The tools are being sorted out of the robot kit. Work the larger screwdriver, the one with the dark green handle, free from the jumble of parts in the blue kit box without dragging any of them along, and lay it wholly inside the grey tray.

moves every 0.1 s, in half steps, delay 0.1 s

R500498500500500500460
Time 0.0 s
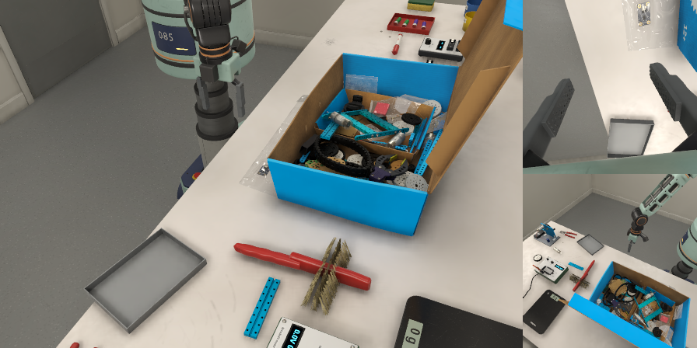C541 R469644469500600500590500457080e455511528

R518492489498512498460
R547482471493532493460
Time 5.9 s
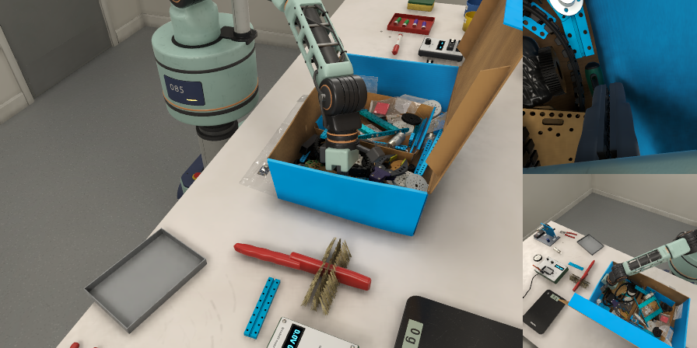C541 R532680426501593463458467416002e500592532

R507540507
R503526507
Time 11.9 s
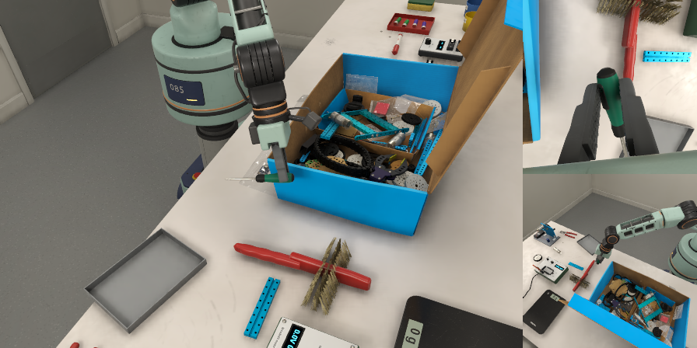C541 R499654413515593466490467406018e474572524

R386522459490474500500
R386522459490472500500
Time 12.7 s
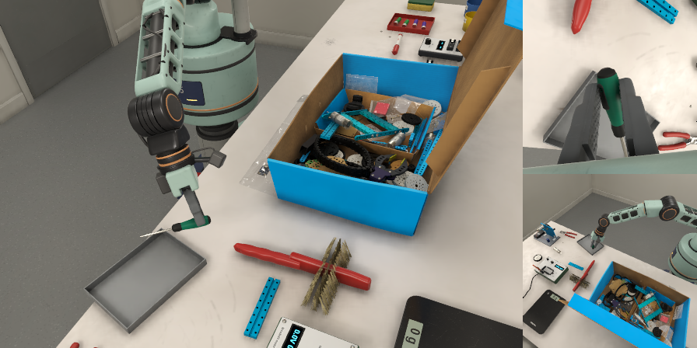C541 R459666398527589463520457412018e443583512

R414572470496490501500
R427564475496490499500
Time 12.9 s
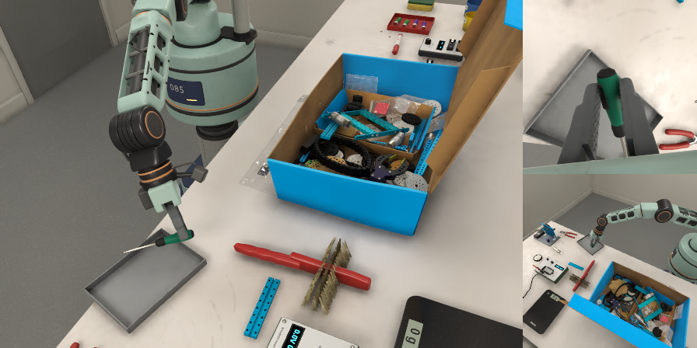C541 R450673395528589463523456413018e438591509

R445552481496492499500
R467530489
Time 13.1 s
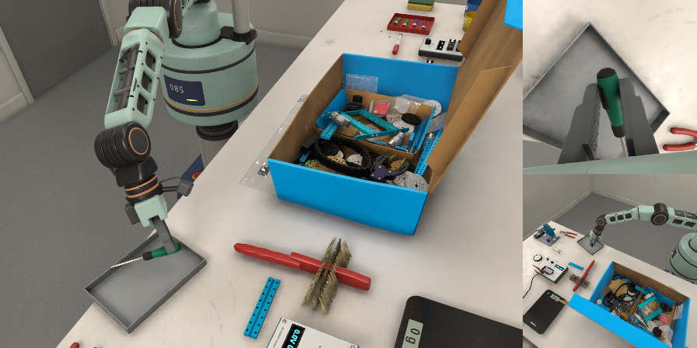C541 R445678393528588463525456414018e433600507

hold
hold
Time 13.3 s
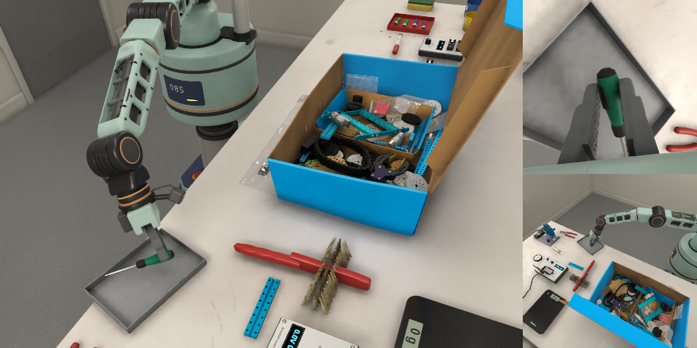C541 R441682392530588462527455415018e430607506

hold
hold
hold
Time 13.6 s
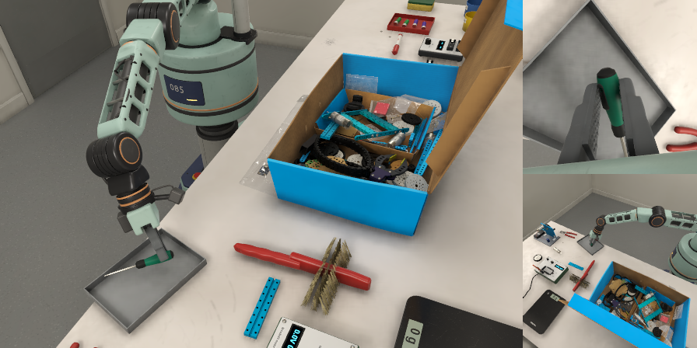C541 R441682392530588462526455415018e430607506

hold
hold
R500496500
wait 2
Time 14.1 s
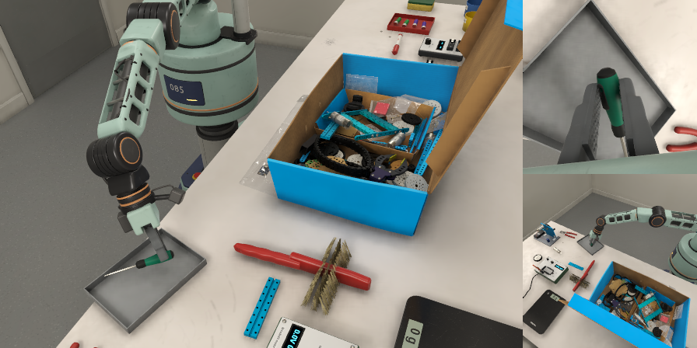C541 R441682392529588462526455415018e430607506

hold
R502514500
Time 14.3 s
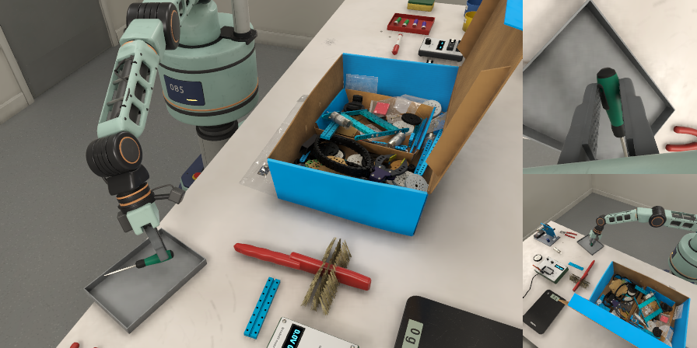C541 R441681392529588462526455415018e430607506

R502528502
R502538502
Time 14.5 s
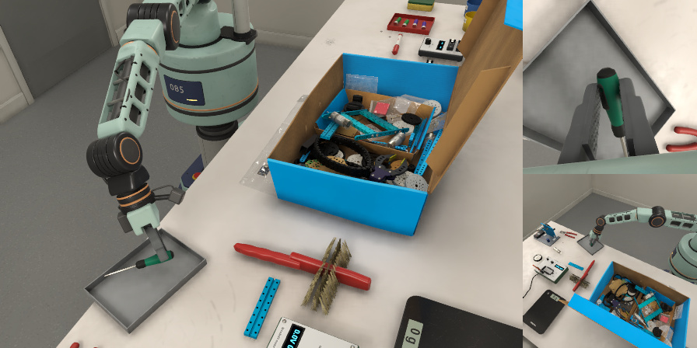C541 R441682392529588462526455415018e430608506

R500536502
R498528502500502500500
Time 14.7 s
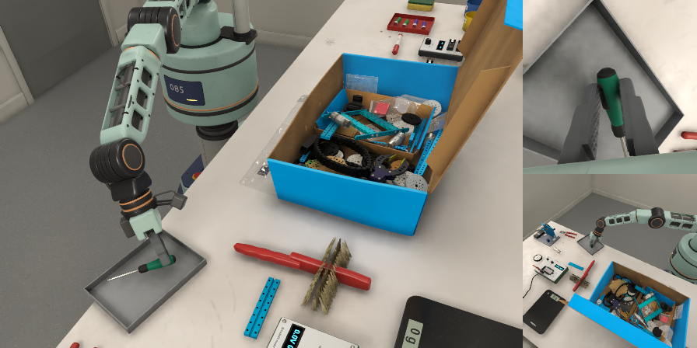C541 R441686392529588462527455415018e430610506

R500522502
hold
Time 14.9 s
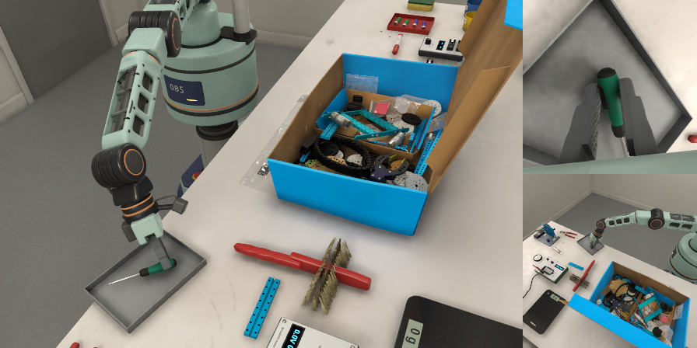C541 R441689392529588462526455415018e430612506

hold
R500500500
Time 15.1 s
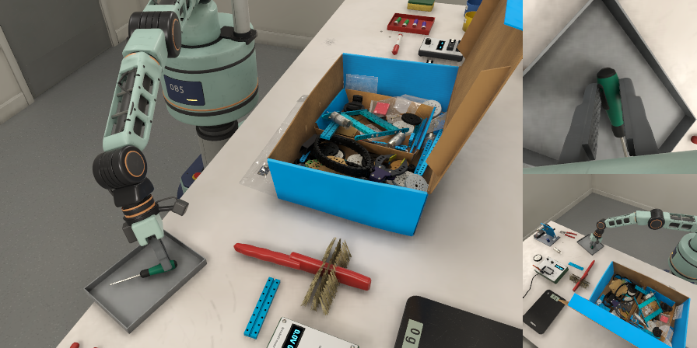C541 R441690392529588462526455415018e430612506

hold
hold
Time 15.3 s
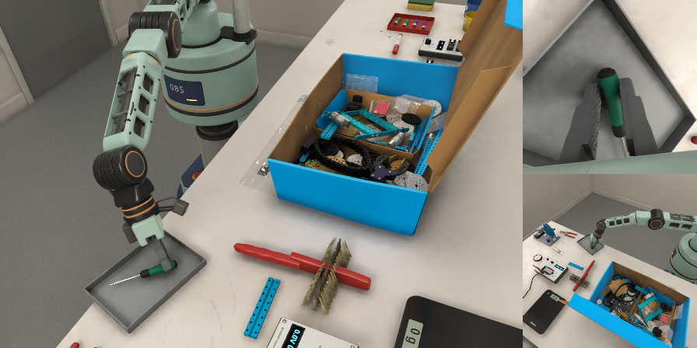C541 R441690392529588462526455415018e430612506

R500500502500500500510
R500498502500500500505
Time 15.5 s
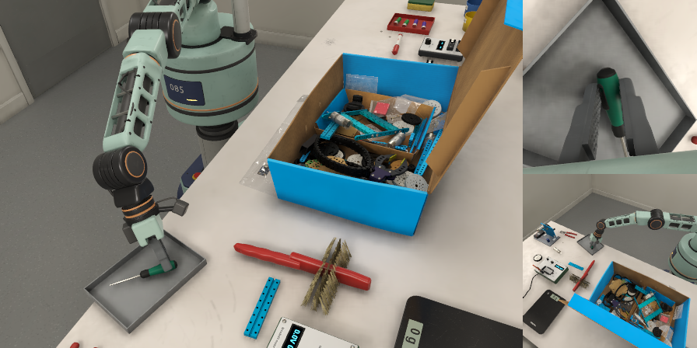C541 R441690392529588462526455415018e430613506

hold
hold
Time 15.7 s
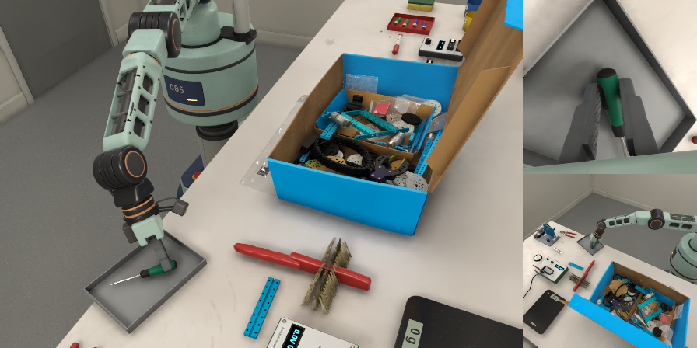C541 R441690392529588462526455415018e430612506

hold
hold
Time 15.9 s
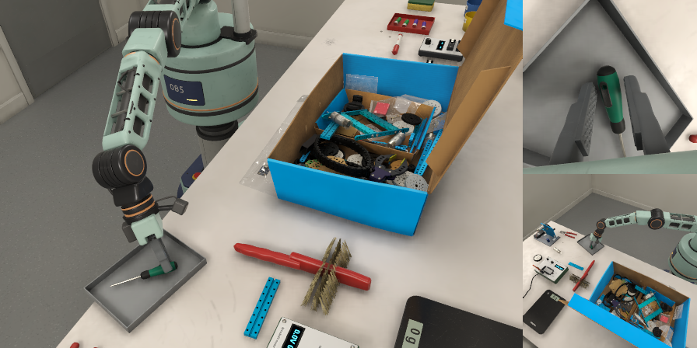C541 R441689392529588462526454415027e430612506

hold
R499496504
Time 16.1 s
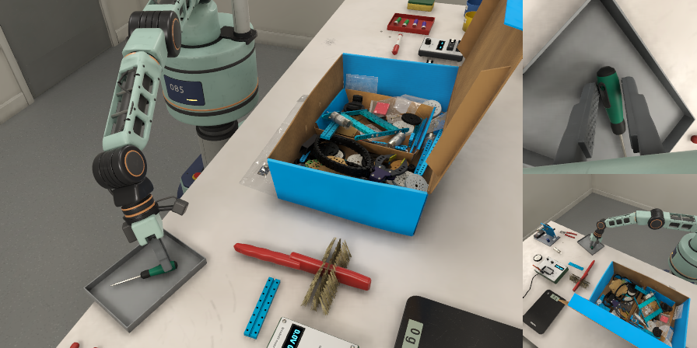C541 R441689392529588462526455415022e430612506

R496486507
R489466514
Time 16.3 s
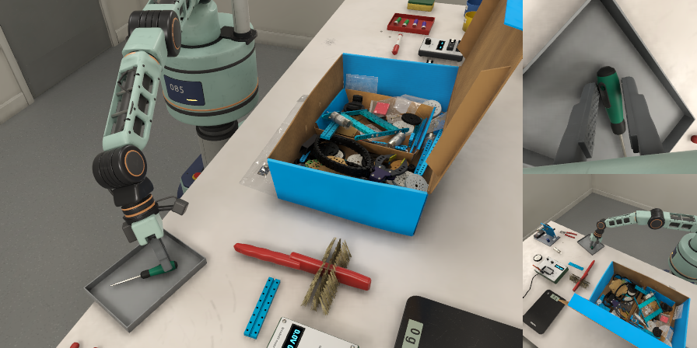C541 R441689393529588462526455415022e430612506

R484444517
R479424524
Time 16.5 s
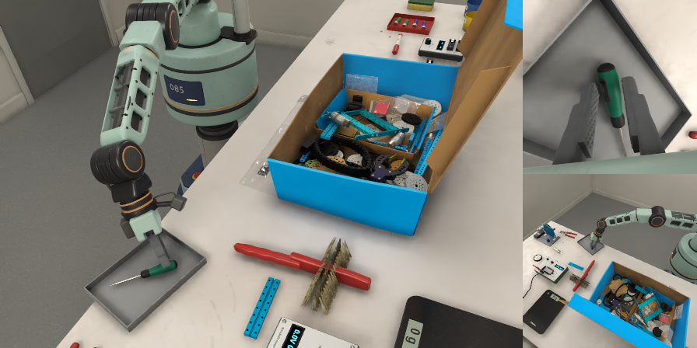C541 R440686394529588462526455415023e430607506

R478414528500500500517
R478418528e496410522
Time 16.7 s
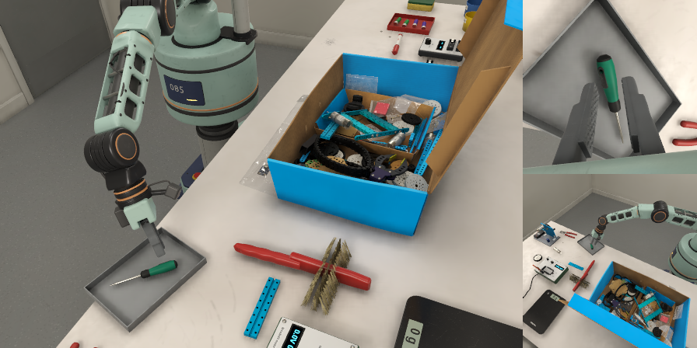C541 R438680396529588462526455415023e429599508

R483432525
R491460514
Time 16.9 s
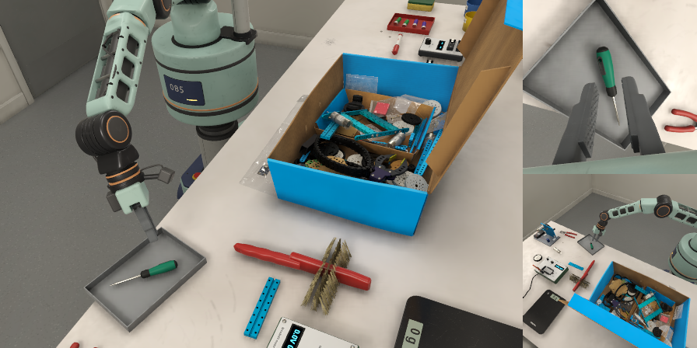C541 R436674398529588462526454415023e428590510

hold
hold
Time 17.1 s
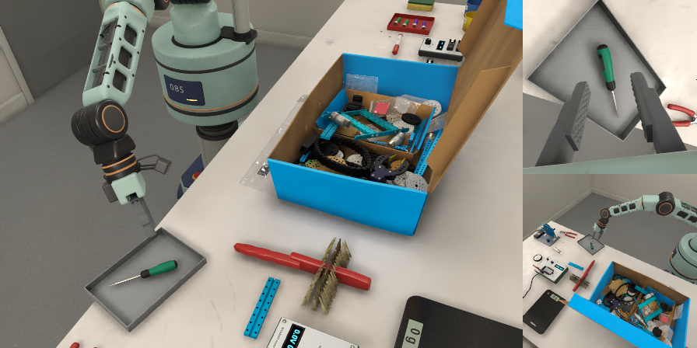C541 R436669400529588462526454415040e428585511

hold
hold
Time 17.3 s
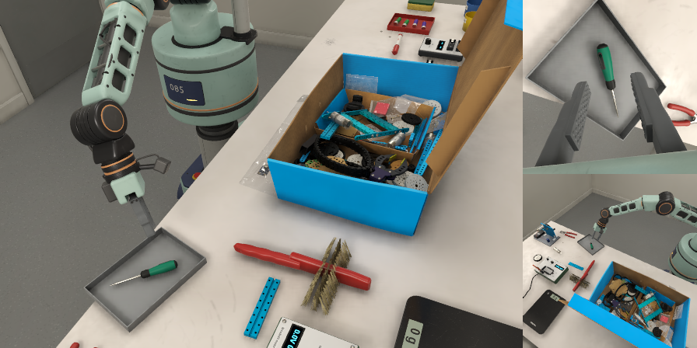C541 R435669400529588462526455415040e428585511

hold
hold
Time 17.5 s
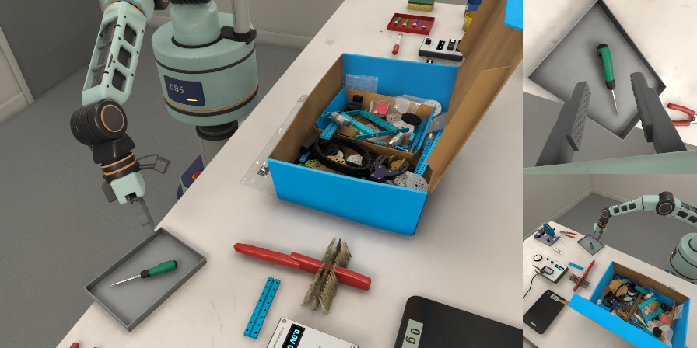C541 R435669400529588462526455415040e428585511

hold
hold
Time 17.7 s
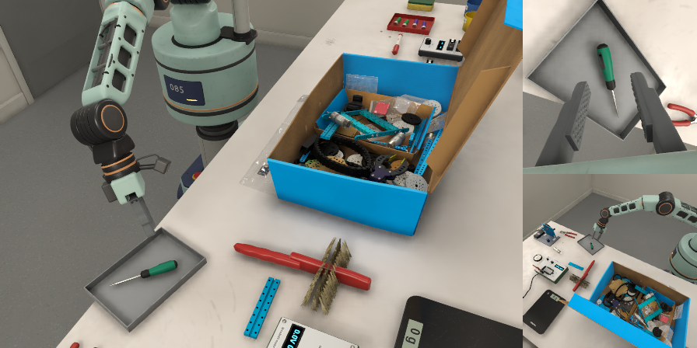C541 R435669400529588462526455415040e428585511

hold
hold
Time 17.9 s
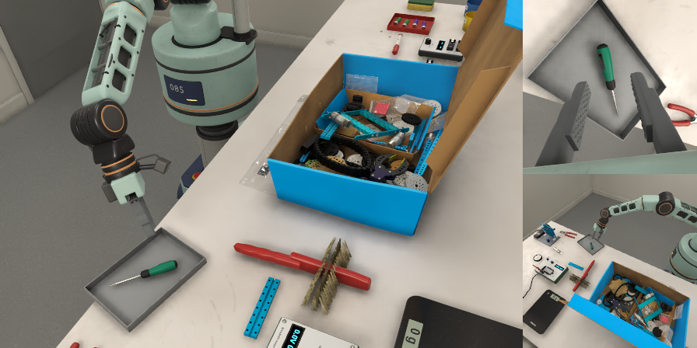C541 R435669400529588462526455415040e428585511

done
